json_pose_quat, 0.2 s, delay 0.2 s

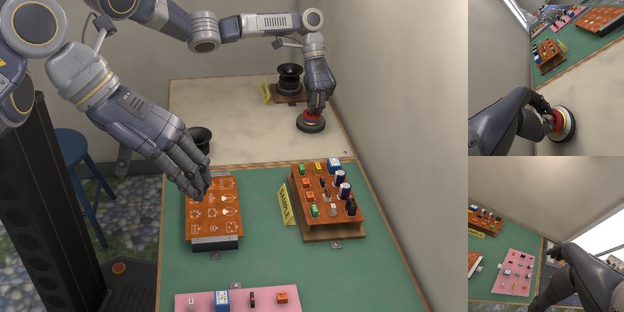R 356 -262 377, 0 0 -100, 100 0 0, 96, tips 15 -12 123, 21 106 124, 4 106 125, -13 107 122, -28 104 102. L 532 427 68, 0 0 -100, -44 90 0, 10, tips 15 -33 124, 24 -58 125, 5 -59 125, -10 -43 56, -22 -42 51. Base. Camera 555 -682 777, -18 75 -63, 98 21 -2
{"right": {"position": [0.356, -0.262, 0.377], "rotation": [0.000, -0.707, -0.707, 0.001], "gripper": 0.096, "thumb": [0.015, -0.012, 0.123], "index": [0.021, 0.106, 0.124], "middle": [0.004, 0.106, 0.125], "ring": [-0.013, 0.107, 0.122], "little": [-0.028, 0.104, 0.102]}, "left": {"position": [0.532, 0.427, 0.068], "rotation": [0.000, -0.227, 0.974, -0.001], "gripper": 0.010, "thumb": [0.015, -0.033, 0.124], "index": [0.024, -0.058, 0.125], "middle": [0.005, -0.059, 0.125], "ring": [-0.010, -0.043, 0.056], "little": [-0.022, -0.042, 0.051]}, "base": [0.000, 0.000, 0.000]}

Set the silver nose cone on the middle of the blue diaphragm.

{"right": {"position": [0.357, -0.262, 0.377]}, "left": {"position": [0.533, 0.428, 0.083], "rotation": [-0.003, -0.336, 0.942, 0.000], "gripper": 0.017, "thumb": [0.015, -0.029, 0.124], "index": [0.024, -0.063, 0.126], "middle": [0.005, -0.063, 0.125], "little": [-0.021, -0.042, 0.051]}}
